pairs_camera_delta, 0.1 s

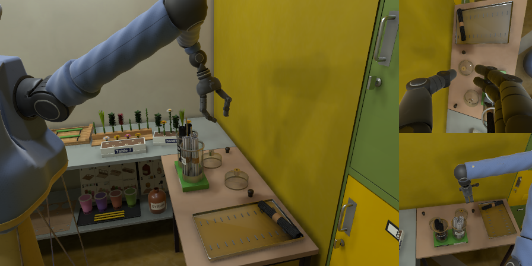R 87 -80 1315, 36 91 23, -92 38 -9, 38, tips 0 -31 176, 15 29 178, -15 30 178. Base. Camera 1603, -2 -92 -39

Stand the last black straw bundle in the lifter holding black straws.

position x=+2 y=+3 z=-2 rotation rx=+0.1 ry=+1.5 rz=+0.3 grip=+1 thumb thumb_x=+0 thumb_y=+0 thumb_z=+0 index index_x=+0 index_y=+0 index_z=+0 middle middle_x=+0 middle_y=+1 middle_z=-1 | base forward=+0 left=+0 turn_left=+0.0
